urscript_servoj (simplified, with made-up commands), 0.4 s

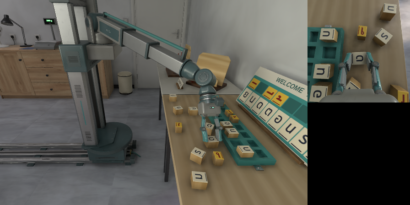R joints 48 77 188 191 151 50 52, 609 -742 37, 4 -60 -80, -100 -6 0, 39. Torso joints 695. Base. Camera 372 -1203 421, 3 89 -46, 100 -3 1
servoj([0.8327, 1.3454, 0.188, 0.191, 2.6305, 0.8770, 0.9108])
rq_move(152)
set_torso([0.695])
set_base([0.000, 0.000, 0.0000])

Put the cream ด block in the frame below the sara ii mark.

servoj([0.8282, 1.3948, 0.180, 0.183, 2.6227, 0.8937, 0.8749])
rq_move(178)
